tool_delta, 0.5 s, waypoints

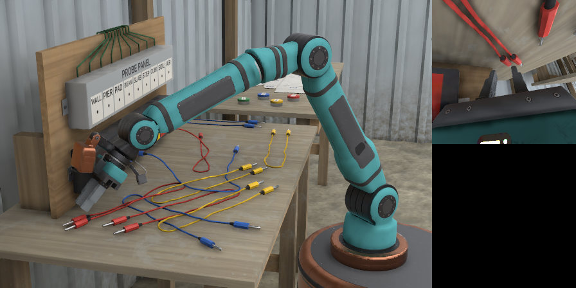R -333 593 1414, -59 72 -36, 52 0 -86, 32. Camera 637, 0 30 95, 100 1 0

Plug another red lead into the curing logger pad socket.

R513498528500500500500
